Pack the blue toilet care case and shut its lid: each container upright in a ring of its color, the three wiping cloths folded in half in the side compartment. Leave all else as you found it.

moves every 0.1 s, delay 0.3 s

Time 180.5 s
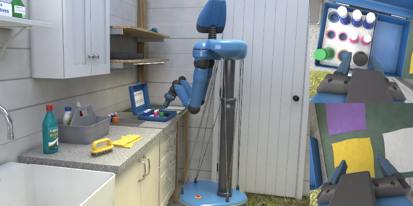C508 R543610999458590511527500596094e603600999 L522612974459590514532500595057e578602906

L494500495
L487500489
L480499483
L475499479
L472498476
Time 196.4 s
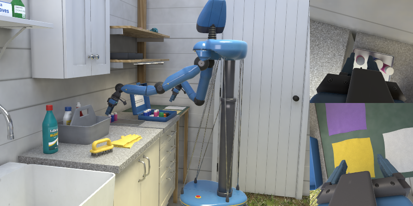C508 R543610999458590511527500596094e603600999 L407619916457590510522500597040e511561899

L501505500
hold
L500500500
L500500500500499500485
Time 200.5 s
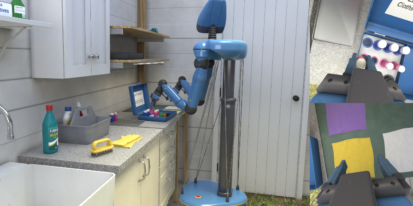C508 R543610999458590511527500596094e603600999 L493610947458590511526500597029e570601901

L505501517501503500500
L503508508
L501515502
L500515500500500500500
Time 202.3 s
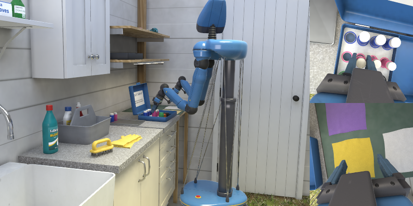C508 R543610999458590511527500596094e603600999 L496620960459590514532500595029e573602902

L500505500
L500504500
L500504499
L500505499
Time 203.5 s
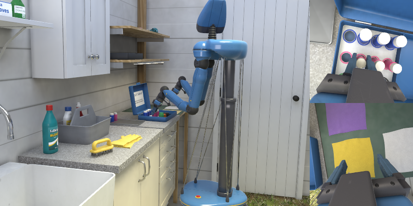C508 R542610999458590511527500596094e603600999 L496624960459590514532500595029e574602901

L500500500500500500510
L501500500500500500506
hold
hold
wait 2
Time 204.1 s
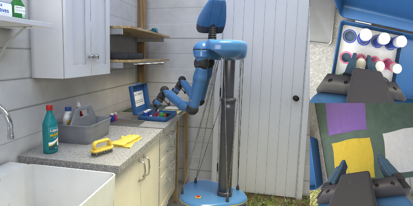C508 R542610999458590511527500596094e603600999 L496624960458590514532500595029e574602901

hold
L499495500
L499488500
L500482500
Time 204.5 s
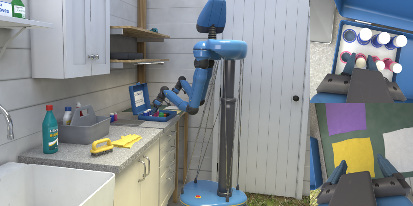C508 R543610999458590511527500596094e603600999 L497624960458590514532500595035e574602901

L500479500
L499480499
L497483496
L497488496
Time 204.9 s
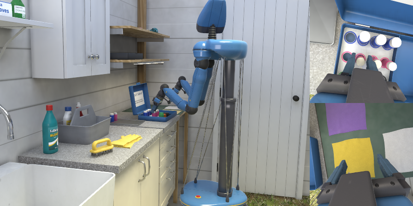C508 R543610999458590511527500596094e603600999 L496617960458590514532500595035e572601903

L498495498
hold
hold
L494499493500500500508
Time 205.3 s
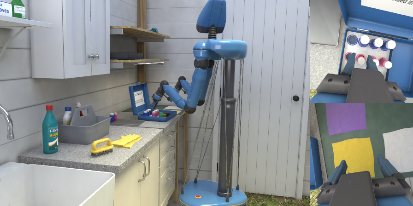C508 R542610999458590511527500596094e603600999 L495612959458590514532500595035e570601904

L487499485500499500500
L482499479
L478498475500499501500
L476497473500498501500
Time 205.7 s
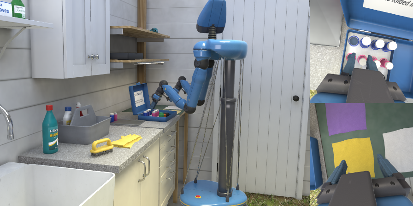C508 R543610999458590511527500596094e603600999 L491612955458590514531500595035e569601904

L475498472
L474498471500498501500
L474497471
L473498473500498501500
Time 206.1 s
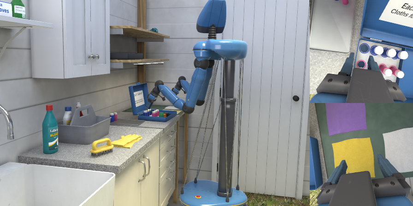C508 R543610999458590511527500596094e603600999 L482611944458590513529500596043e565600901

L470498476500497501500
L468498480500496501500
L466498484500494501500
L464499486500493501500
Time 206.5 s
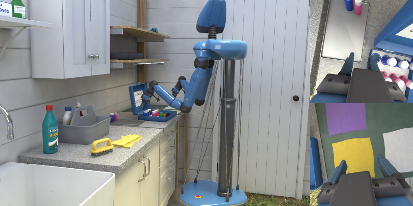C508 R543610999458590511527500596094e603600999 L469610932456589512526500597043e558598900

L463499487500493501500
L463499487500493501500
L464499488500493502500
L464499491500493502500
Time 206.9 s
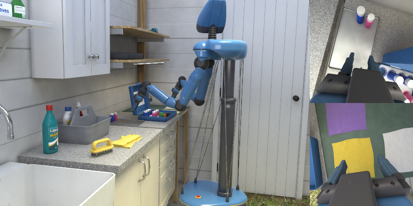C508 R543610999458590511527500596094e603600999 L453610926455589508517500599043e548594900

L464499494500492501500
L465499500500489501500
L465500505500487501500
L466500508500486501500
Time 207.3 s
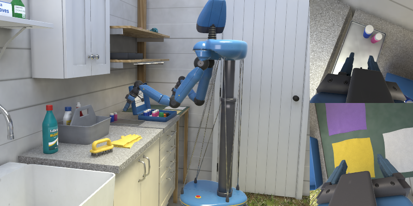C508 R543610999458590511527500596094e603600999 L436610922453588503505500600043e536587902

L467500509500486500500
L469500509500487500500
L472499508500488501500
L479499506500491501500
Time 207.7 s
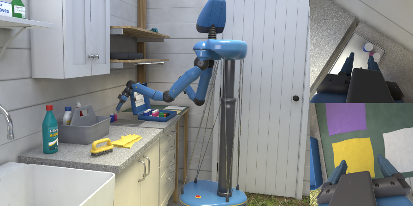C508 R542610999458590511527500596094e603600999 L421610925453588493485500599043e523575907

L486501505500494501500
L493509503500497500500
L499517501500499500500
L501520500
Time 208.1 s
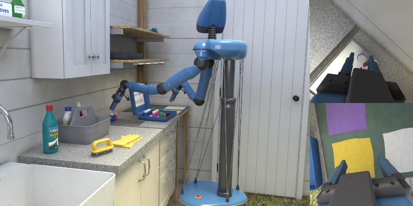C508 R542610999458590511527500596094e603600999 L411611928454588486471500596043e514562912

L500519500
L500514500
L500510500
L500506501
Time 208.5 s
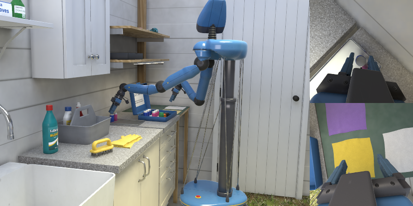C508 R542610999458590511527500596094e603600999 L411620928455588485470500595043e513560912

L500503501
hold
hold
L500500499500500500486
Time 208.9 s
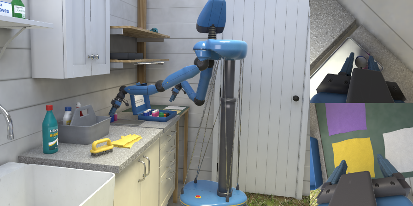C508 R542610999458590511527500596094e603600999 L410622928454588485470500595043e513559912

hold
hold
hold
hold
hold
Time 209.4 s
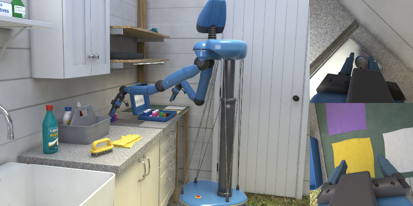C508 R542610999458590511527500596094e603600999 L410622928454588485470500595036e512559912

L501500500500500500494
hold
hold
L502492499
L506485496
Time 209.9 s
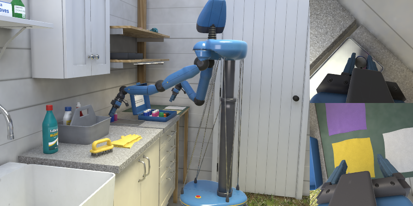C508 R542610999458590511527500596094e603600999 L411622928454588485470500595034e513559912

L512483493500505500500
L520486491500510500500
L526489490500512500500
L530491489500513500500
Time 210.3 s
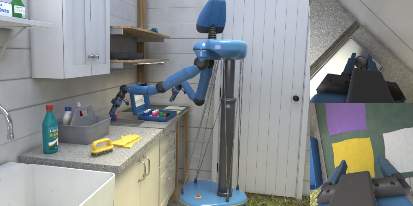C508 R542610999458590511527500596094e603600999 L412618927454588486471500596034e517566910

L531492489500514500500
L531493491500514500500
L533495497500512500500
L536496502500510499500
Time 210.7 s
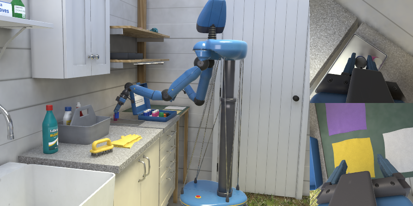C508 R542610999458590511527500596094e603600999 L424614922452588495490500599034e529581904

L538496506500508499500
L539496509500508500500
L540496510500508500500
L539496511500508500500
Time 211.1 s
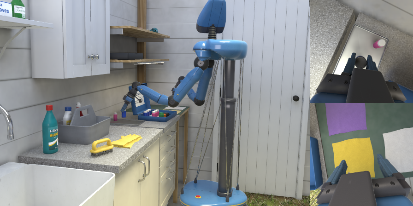C508 R542610999458590511527500596094e603600999 L439611921452588504507500600034e541590900

L537497513500507499500
L534498516500507499500
L528498524500507500500
L522499532500506500500
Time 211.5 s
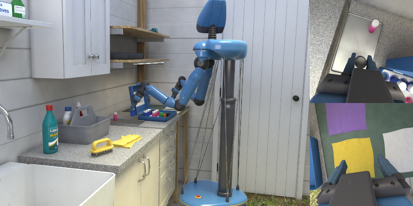C508 R543610999458590511527500596094e603600999 L457609925453588509519500598034e553597899

L517499536500505500500
L515499537500504500500
L511499535500503500500
L508500532
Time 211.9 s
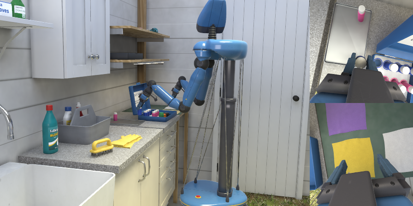C508 R543610999458590511527500596094e603600999 L469609936454588514528500596034e559598901

L505499525
L503500517
L502508509
L501514503
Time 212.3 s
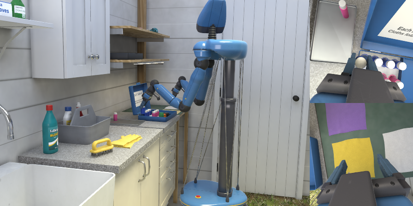C508 R543610999458590511527500596094e603600999 L474609951454588515531500595034e559597906

L501514499
L500511499
L500508499
L500505500
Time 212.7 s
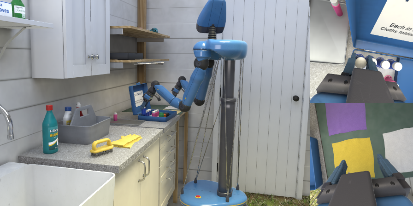C508 R542610999458590511527500596094e603600999 L474613955454588515531500595034e561598906

hold
hold
hold
L501500499
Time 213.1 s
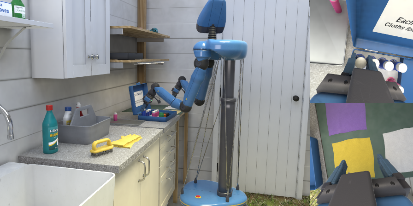C508 R542610999458590511527500596094e603600999 L474616955454588515531500595034e561598905

L500502498
L500503499
L500504500
L500505500
L500505499
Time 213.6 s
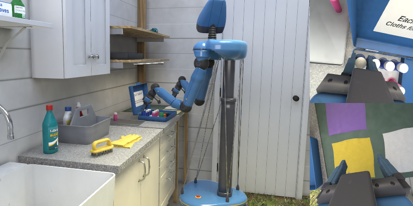C508 R543610999458590511527500596094e603600999 L474617954454588515532500595034e562599905

L501505500
L501505500
L500505500
L500505500
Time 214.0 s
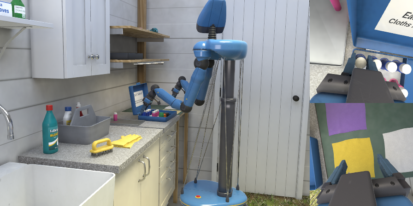C508 R542610999458590511527500596094e603600999 L474619954454588515531500595034e563599905

L501505500
L501505500
L500505500
hold
